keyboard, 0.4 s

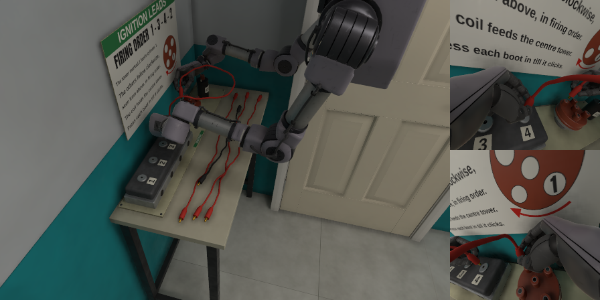R -177 687 1116, -21 60 -78, -97 -1 25, 9, tips 14 33 124, 21 58 125, 5 56 125, -12 43 55, -28 40 50. L -207 708 933, 20 59 78, 97 2 -26, 9, tips 14 -33 124, 21 -59 125, 5 -57 125, -12 -43 55, -28 -40 51. Base. Camera 1647, 0 68 74, 100 -1 0

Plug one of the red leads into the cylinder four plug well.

R> a1 f13 s1 i1 l1 x9 L> d2 f10 w3 x9
